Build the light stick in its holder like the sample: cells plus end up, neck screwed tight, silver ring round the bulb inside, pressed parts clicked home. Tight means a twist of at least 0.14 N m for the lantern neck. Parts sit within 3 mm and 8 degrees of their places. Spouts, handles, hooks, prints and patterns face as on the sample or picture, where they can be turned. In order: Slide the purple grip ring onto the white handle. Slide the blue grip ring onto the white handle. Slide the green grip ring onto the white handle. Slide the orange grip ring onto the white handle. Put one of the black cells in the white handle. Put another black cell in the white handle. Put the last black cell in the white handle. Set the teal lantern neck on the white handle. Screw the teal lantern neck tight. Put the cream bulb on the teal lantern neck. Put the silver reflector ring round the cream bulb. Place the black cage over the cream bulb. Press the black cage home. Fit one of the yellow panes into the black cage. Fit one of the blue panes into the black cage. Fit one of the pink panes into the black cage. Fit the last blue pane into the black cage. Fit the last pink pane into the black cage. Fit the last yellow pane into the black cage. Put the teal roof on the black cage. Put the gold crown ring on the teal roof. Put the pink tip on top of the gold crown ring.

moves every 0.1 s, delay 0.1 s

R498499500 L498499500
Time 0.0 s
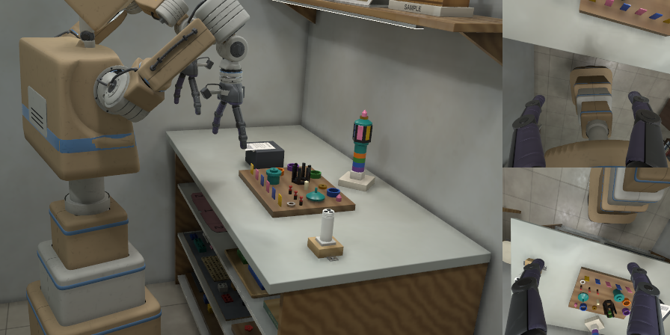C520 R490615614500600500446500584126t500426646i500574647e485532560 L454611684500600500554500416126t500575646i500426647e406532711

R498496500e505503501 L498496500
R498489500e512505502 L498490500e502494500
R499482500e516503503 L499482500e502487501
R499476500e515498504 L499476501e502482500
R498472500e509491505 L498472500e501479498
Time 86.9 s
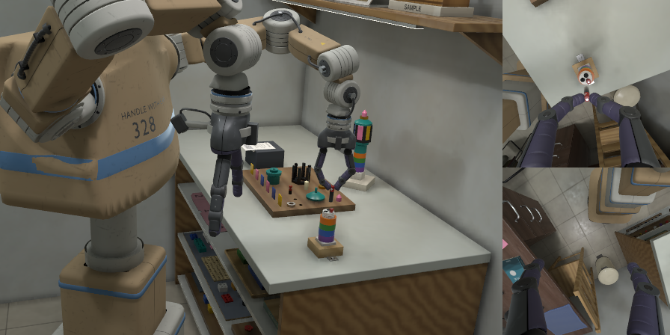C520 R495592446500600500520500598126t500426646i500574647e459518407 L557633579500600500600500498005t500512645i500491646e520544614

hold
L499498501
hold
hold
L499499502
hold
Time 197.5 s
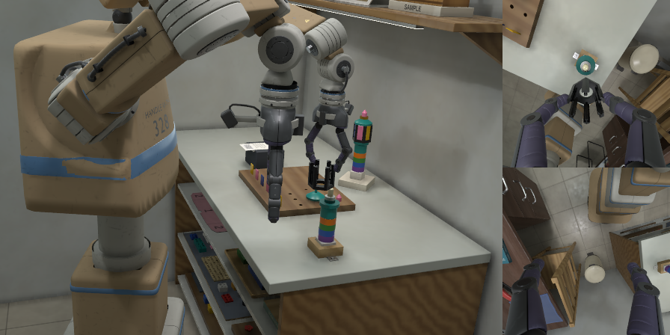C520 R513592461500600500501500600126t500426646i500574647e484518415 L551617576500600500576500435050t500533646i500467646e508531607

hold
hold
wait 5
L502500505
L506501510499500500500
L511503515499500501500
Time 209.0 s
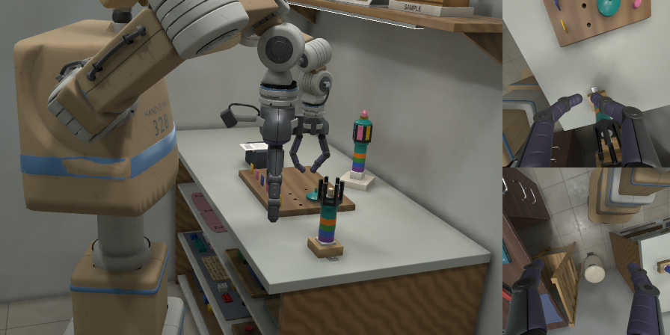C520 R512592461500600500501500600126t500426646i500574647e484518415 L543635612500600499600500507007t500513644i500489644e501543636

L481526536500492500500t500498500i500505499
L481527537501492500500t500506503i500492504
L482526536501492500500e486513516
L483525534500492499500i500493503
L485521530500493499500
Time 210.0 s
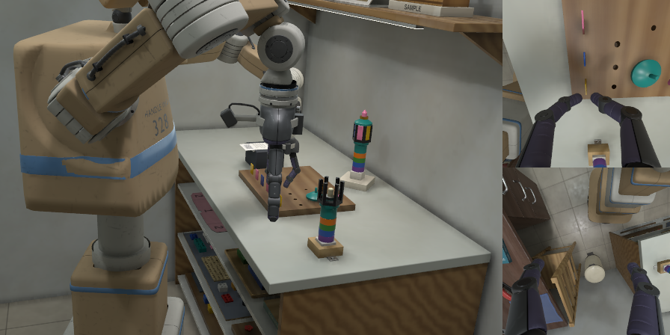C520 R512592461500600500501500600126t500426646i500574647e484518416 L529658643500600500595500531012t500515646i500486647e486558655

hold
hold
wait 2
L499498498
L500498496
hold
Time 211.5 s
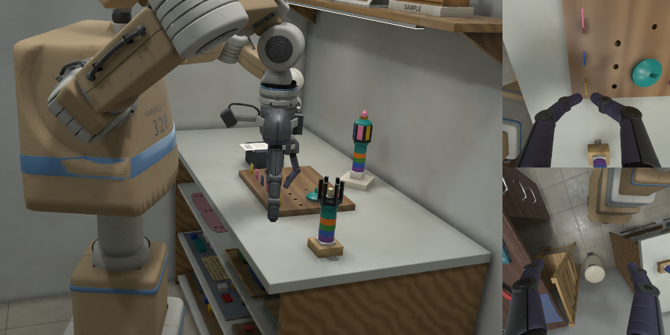C520 R512592461500600500501500600126t500426646i500574647e484518416 L529659642500600500595500530012t500515646i500486647e486558655

L499513500
L499511499
L499509499
L499505499
hold
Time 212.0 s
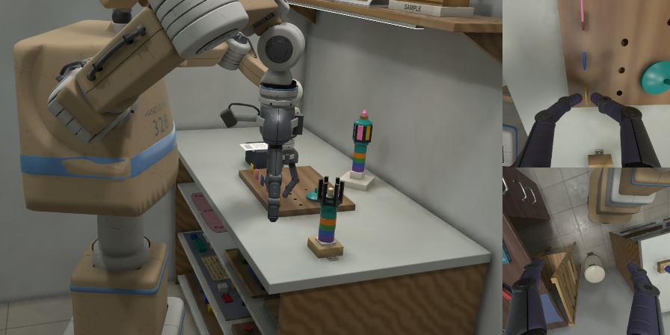C520 R512592461500600500501500600126t500426646i500574647e484518416 L529666643500600500595500530012t500515646i500486647e488562654

hold
hold
Lt500496500i500505500
hold
Lt500496500i500505500
Lt500496500i500505500
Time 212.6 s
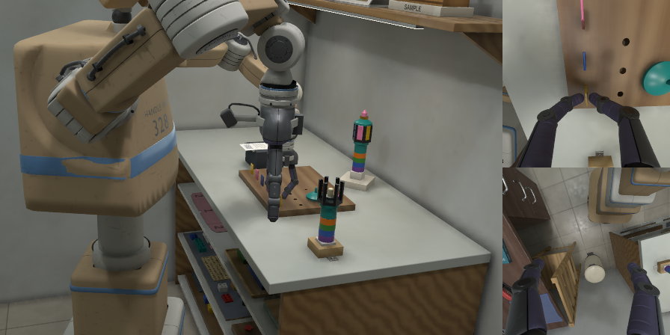C520 R512592461500600500501500600126t500426646i500574647e484518416 L529667643500600500595500530005t500511646i500490647e488563654

Lt500496500i500505500
Lt500496500i500505500
Lt500498499i500505498
Lt500493496i500512493
Lt500488493i500519489
hold
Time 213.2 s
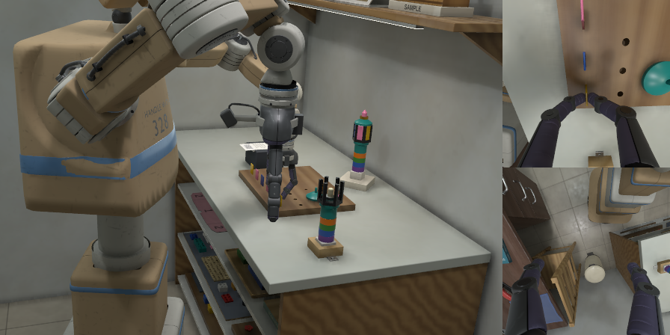C520 R512592461500600500501500600126t500426646i500574647e484518416 L529667643500600500595500530000t500509646i500493647e488563654

L499495500
L499490500i500518491
L499486499
L499485499
L500481497500499500500
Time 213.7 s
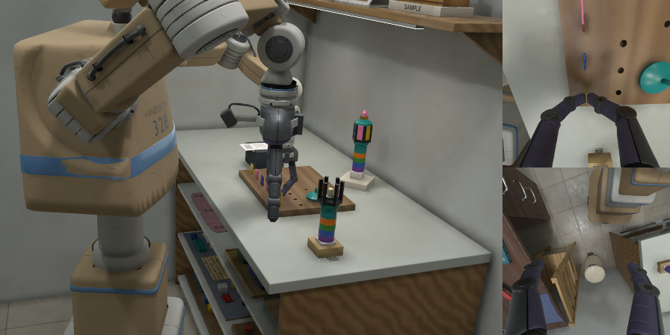C520 R512592461500600500501500600126t500426646i500574647e484518416 L529665643500600500595500530000t500508645i500494646e487561654

L501477494500498500500
L504471487500495500500
L508467476500490500500
L512464469500487500500
L513464468500486501500e518482483
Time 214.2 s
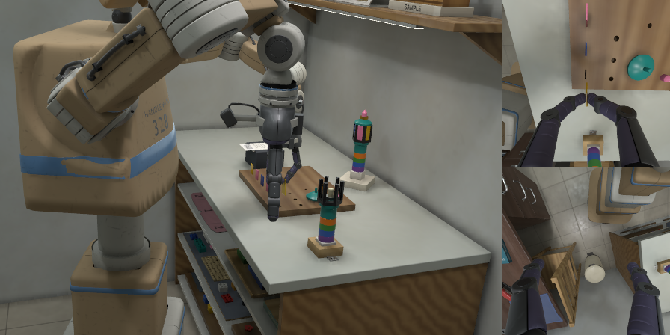C520 R512592461500600500501500600126t500426646i500574647e484518416 L532651637501600500592499538000t500508645i500494646e487555654

L513463467500486501500e519477480
L513463467500487501500e519476477
L513463467500486500500e517474476
L513463467500486500500e516473473
L512463467500486500500e515472470
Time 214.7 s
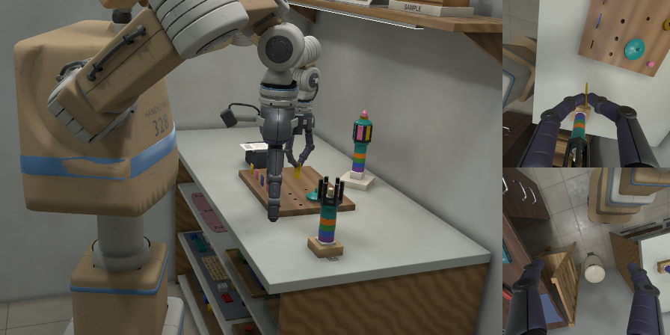C520 R513592461500600500501500600126t500426646i500574647e484518416 L539631619500600500579500561000t500508645i500494646e495543644

L513463466499486500500e513471467
L514468464499484500500e514476463
L516477460500481500500e517487460
L517486457500478500500e518492456
L518495456499477500500e518500455
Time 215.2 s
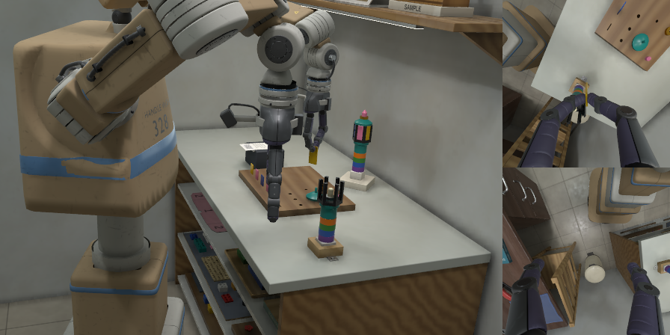C520 R512592461500600500501500600126t500426646i500574647e484518416 L546615602500600500561500580000t500508645i500494646e502530627

L517498459499478500500
L514499464500481500500
L510499473500485500500e508505466
L506499481499490499500e504501476
L503499490499495499500
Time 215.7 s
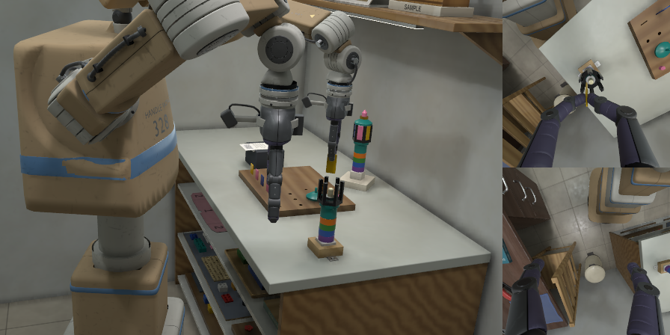C520 R513592461500600500501500600126t500426646i500574647e484518416 L555613579499600500523500597000t500508645i500494646e508531605

hold
hold
hold
hold
hold
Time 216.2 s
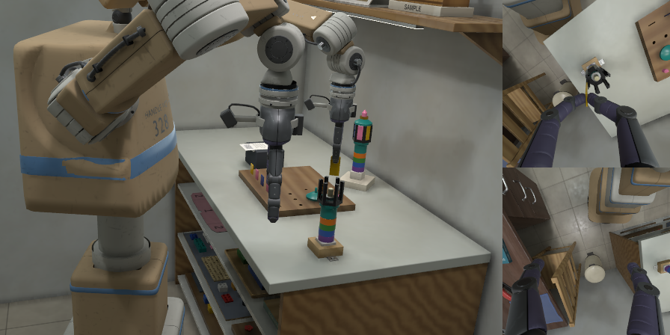C520 R512592461500600500501500600126t500426646i500574647e484518415 L557613576500600499519501598000t500508645i500494646e509531602

hold
L498499503500499500500
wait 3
L498499501
hold
hold
L496504501
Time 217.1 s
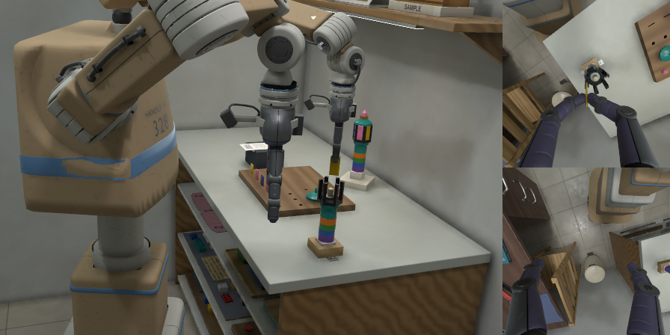C520 R512592461500600500501500600126t500426646i500574647e484518415 L557613576500600499518501598000t500508645i500494646e509531602

L495508501499501500500
L495509501
L497508501499500500500
L497505501
hold
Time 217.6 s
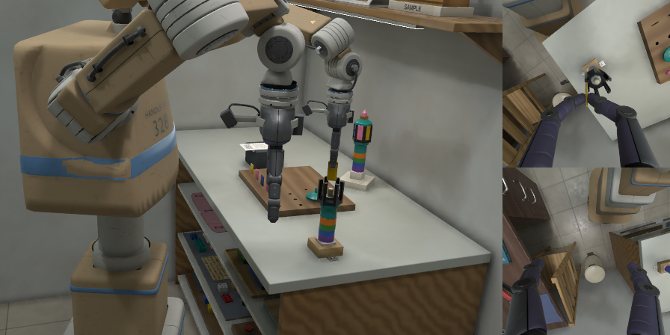C520 R512592461500600500501500600126t500426646i500574647e484518415 L555617576500600498519502598000t500508645i500494646e509533605

hold
hold
L499501501
L500502501
L499504501
L498504500
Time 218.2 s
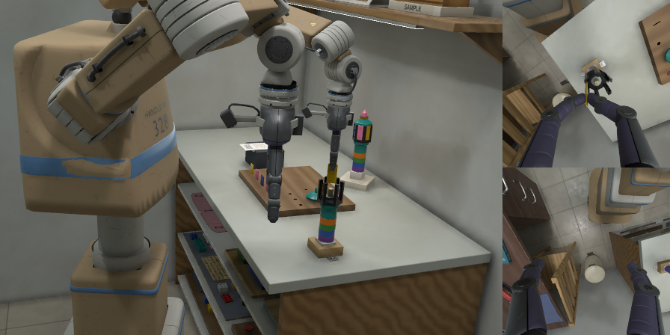C520 R512592461500600500501500600126t500426646i500574647e484518415 L556619577500600498519502598000t500508645i500494646e509534605

L498502500
hold
hold
hold
L499504501
L499509501
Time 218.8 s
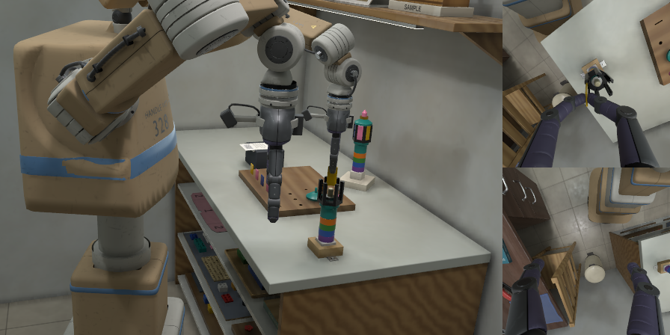C520 R512592461500600500501500600126t500426646i500574647e484518415 L556620576500600498519502598000t500508645i500494646e510535605

L498514501
L498517501
L498516501
L498513501
L498510500
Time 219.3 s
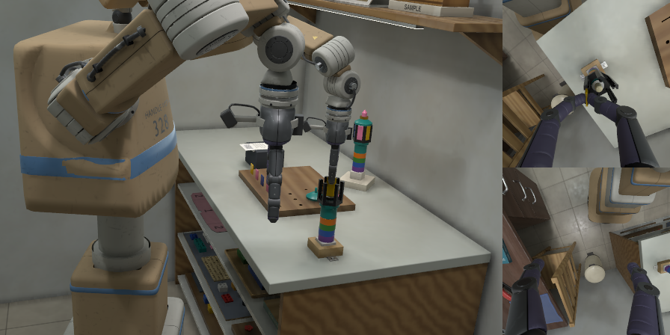C520 R513592461500600500501500600126t500426646i500574647e484518415 L556628577500600498519502598000t500508645i500494646e511540605

L499506500
L499502501
hold
hold
Lt500491496i500514493
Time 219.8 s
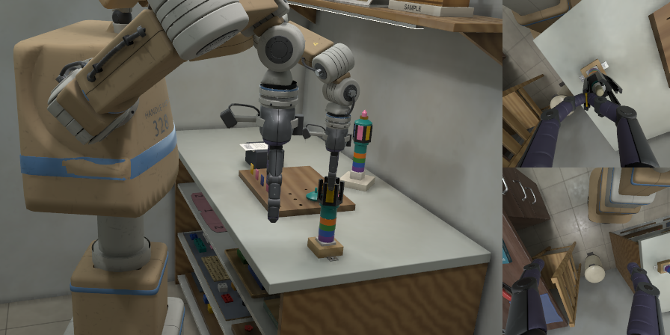C520 R512592461500600500501500600126t500426646i500574647e484518415 L556631577500600498519502598000t500508645i500494646e512542605

Lt500497499i500505498
Lt500501500i500499500
Lt500503500i500497500
Lt500505500i500495500
hold
Lt500502500i500496500
Lt500501500i500497500
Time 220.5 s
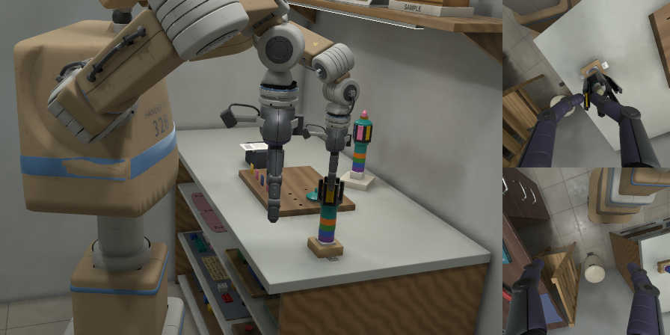C520 R512592461500600500501500600126t500426646i500574647e484518415 L556631577500600498519502598008t500513645i500489646e512542605

hold
hold
L498497500t500501500
L498491500
L498483502500501500500
L496477508500503500500
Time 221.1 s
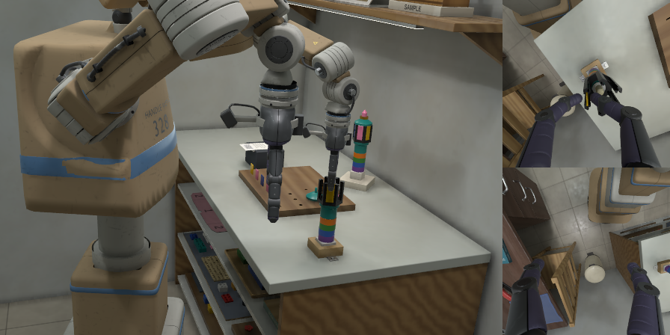C520 R513592461500600500501500600126t500426646i500574647e484518415 L556630576500600498519502598011t500514645i500486646e512541605

L492477515500506500500
L488485525500512500500
L485496534500517500500e490490527
L483504539500517500500
L482509541500517500500
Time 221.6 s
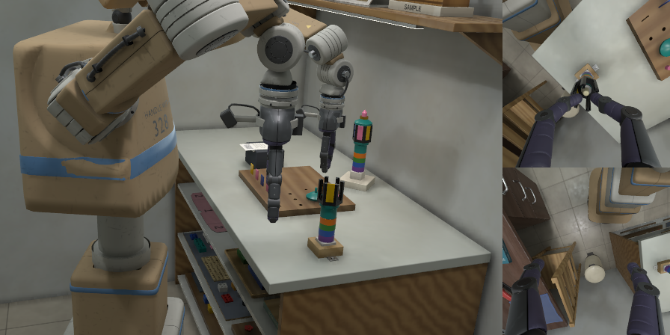C520 R512592461500600500501500600126t500426646i500574647e484518415 L552622587500600498535502593012t500515645i500486646e507533616

L482516542501516500500e489511534
L480522544501517500500e488519537
L480525545501517500500e486521536
L480525545500517500500e484521533
L480524545500516500500e482519530
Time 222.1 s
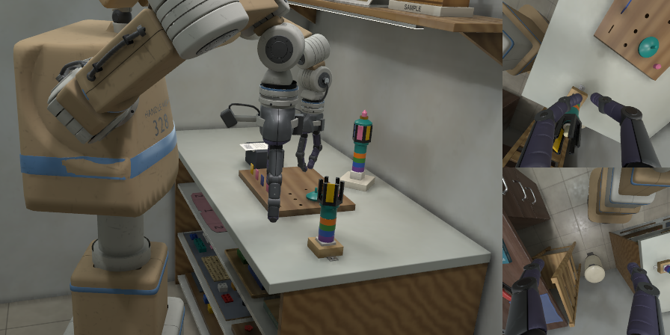C520 R512592461500600500501500600126t500426646i500574647e484518415 L543632610500600499563501578012t500515645i500486646e500539636

L480524545501516500500e481522528
L481524544501517499500e481520524
L481524543501517499500e479519523
L481523543501516500500e481519519
L481523543500516500500e480522518
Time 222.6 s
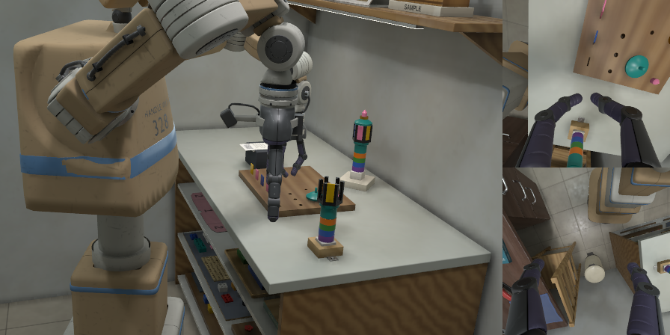C520 R512592461500600500501500600126t500426646i500574647e484518415 L533646635500600499584500554012t500515645i500486646e489550652

L484520537500514499500e483517513
L485517532501512499500
L489512524501509499500
L493507515501506500500e496509502
L496502505501503500500
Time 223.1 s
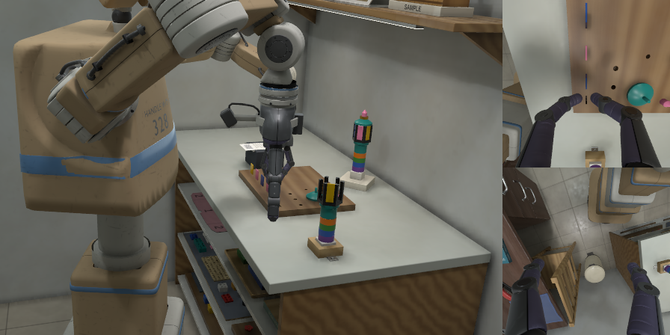C520 R512592461500600500501500600126t500426646i500574647e484518415 L525657655500600499594500533012t500515645i500486646e480558660

L498499501
hold
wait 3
L500498498
L500498496
hold
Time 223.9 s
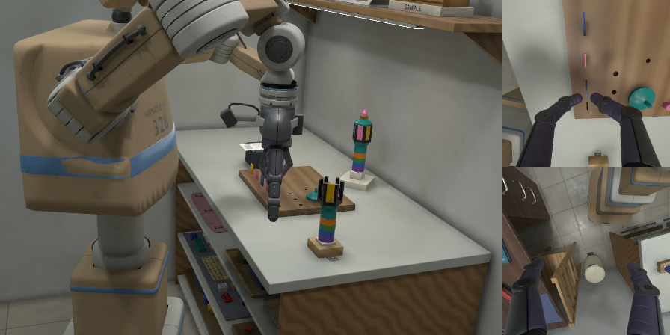C520 R512592461500600500501500600126t500426646i500574647e484518416 L525658656500600500595500530012t500515645i500486646e479559660

L499498498
hold
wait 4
L499504500
L499510500
L499513500
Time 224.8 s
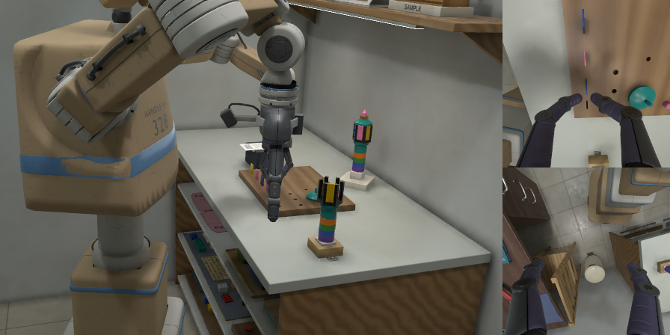C520 R512592461500600500501500600126t500426646i500574647e484518415 L525659656500600500595500530012t500515645i500486646e479560660

L499513500
L498511499
L499508499
L499504499
hold
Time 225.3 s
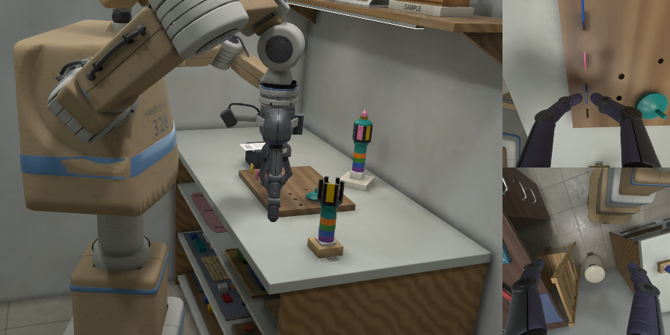C520 R512592461500600500501500600126t500426646i500574647e484518415 L525666656500600500595500530012t500515645i500486646e481563658

hold
hold
Lt500496500i500505500
hold
hold
Lt500496501i500505500
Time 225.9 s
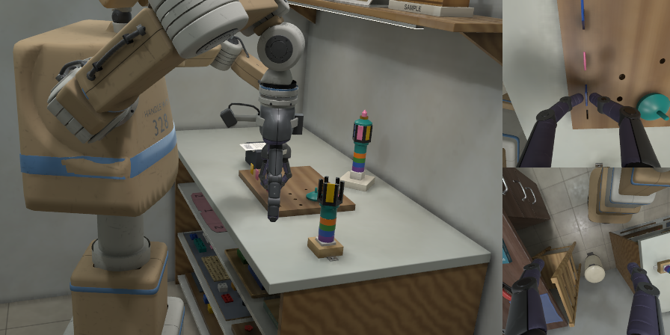C520 R512592461500600500501500600126t500426646i500574647e484518415 L525667656500600500595500530008t500513645i500488647e481563658

Li500505500
Lt500496500i500505500
L499495499t500497498i500504498
L499490499t500493496i500511494
L499486499t500488494i500518490
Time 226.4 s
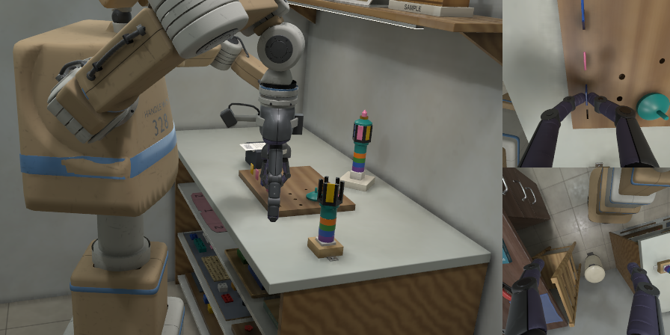C520 R512592461500600500501500600126t500426646i500574647e484518415 L525666656500600500595500530000t500509646i500492647e481563658

L499483500t500488494i500518490
L501480496500502500500t500488494i500518491
L504476489500504500500
L509473478500507500500
L514471467500510500500
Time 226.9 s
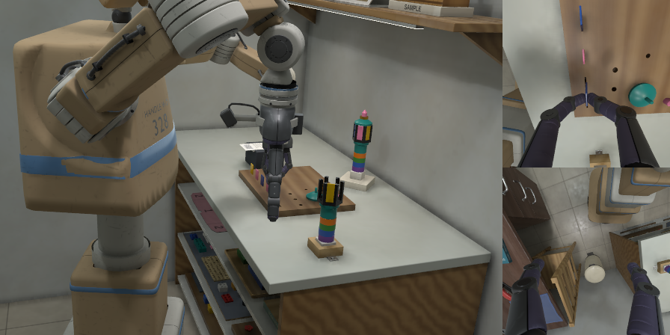C520 R512592461500600500501500600126t500426646i500574647e484518416 L526658655500600500596500528000t500508645i500494646e479559660

L517470460500512501500
L518470458500513501500e525482481
L519470458500514500500
L518469458500514500500
L518469458500513500500e525479472
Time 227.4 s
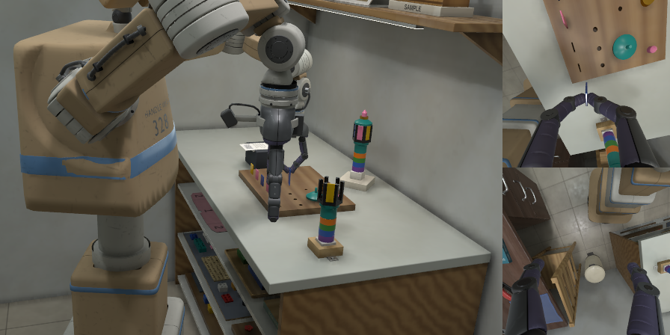C520 R513592461500600500501500600126t500426646i500574647e484518416 L535642634500600500600500505000t500508645i500494646e489550652

L518469458500513500500e524475468
L519469458499514500500e523479466
L518471459499513500500e520478464
L518470458500513500500e519477459
L517470459500513500500
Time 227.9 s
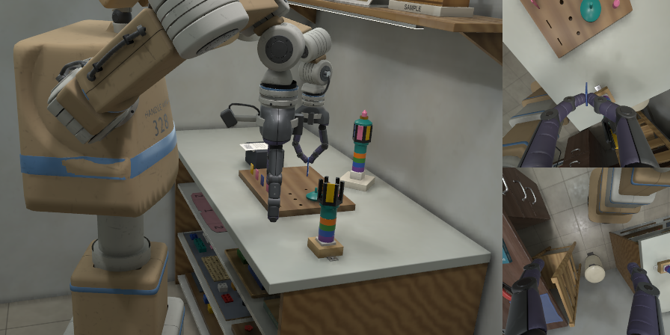C520 R513592461500600500501500600126t500426646i500574647e484518416 L545626611500600500598500480000t500508645i500494646e500538636

L518473458500515500500
L520478456500518500500
L519486458500520500500
L516493462499520500500
L512498471499516499500
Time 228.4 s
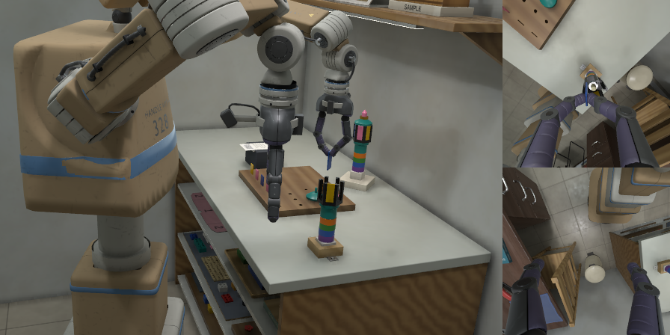C520 R513592461500600500501500600126t500426646i500574647e484518416 L556613587500600500587500451000t500508645i500494646e508531610

L508499480500512499500
L504499489500507499500
hold
hold
hold
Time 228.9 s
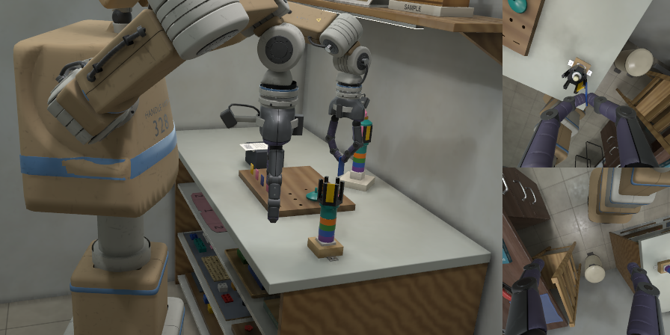C520 R512592460500600500501500600126t500426646i500574647e484518415 L560613577500600500576500435000t500508645i500494646e509532598

L498499501
L498499501
L497500502
L497500503
hold
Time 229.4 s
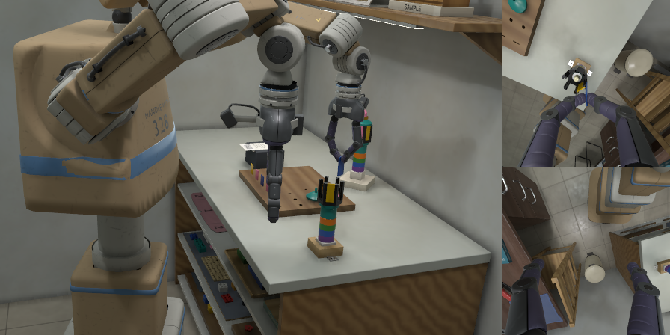C520 R512592461500600500501500600126t500426646i500574647e484518415 L560613577500600500576500435000t500508645i500494646e509532599

hold
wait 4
L499503503501500501500
L499508504501500502500
L499509503
L499508502
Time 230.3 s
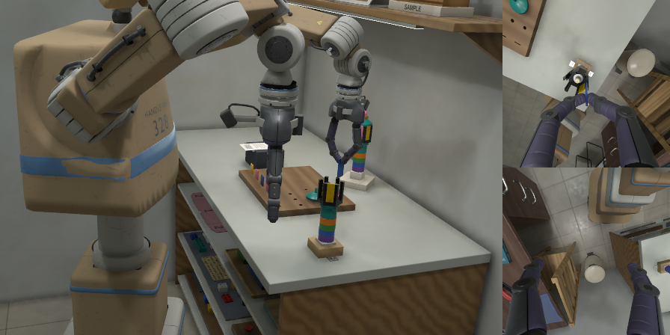C520 R512592461500600500501500600126t500426646i500574647e484518415 L560615578499600501576501435000t500508645i500494646e510534597

L498505502
hold
hold
hold
L498500500
L498502500
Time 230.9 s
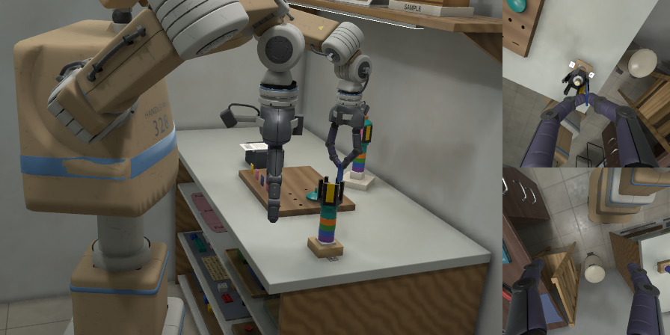C520 R512592461500600500501500600126t500426646i500574647e484518415 L561618579499600501576502435000t500508645i500494646e510535598

L498504501
L498504501
L498502501
hold
hold
